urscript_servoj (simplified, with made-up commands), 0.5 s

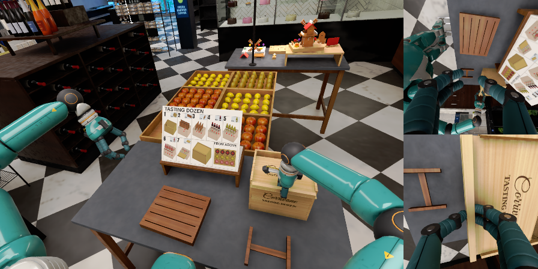R joints 100 63 -94 87 98 -68 42, 563 -252 218, 20 2 -98, 98 1 20, 8, tips 0 -14 144, 12 11 146, -12 11 146. L joints 114 91 -91 87 -42 89 23, 435 316 426, 1 -49 -87, 100 1 1, 26, tips 0 22 146, 12 -21 147, -12 -21 147. Torso joints 485. Base. Camera 20 -181 902, 73 31 -61, 31 -94 -11
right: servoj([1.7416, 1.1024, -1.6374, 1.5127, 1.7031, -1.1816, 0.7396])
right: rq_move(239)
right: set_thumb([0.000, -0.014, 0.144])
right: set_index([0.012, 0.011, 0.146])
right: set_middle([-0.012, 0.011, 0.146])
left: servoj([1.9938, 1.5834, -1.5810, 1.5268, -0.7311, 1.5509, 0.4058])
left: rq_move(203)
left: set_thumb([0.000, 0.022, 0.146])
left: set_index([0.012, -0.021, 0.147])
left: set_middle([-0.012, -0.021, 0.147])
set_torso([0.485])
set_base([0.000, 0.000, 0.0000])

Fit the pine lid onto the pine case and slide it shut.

right: servoj([1.7287, 1.0340, -1.6239, 1.3657, 1.7265, -1.1839, 0.6583])
right: rq_move(255)
right: set_thumb([0.000, 0.010, 0.132])
right: set_index([0.012, -0.009, 0.136])
right: set_middle([-0.012, -0.008, 0.136])
left: servoj([1.9958, 1.5839, -1.5797, 1.5259, -0.7306, 1.5523, 0.4064])
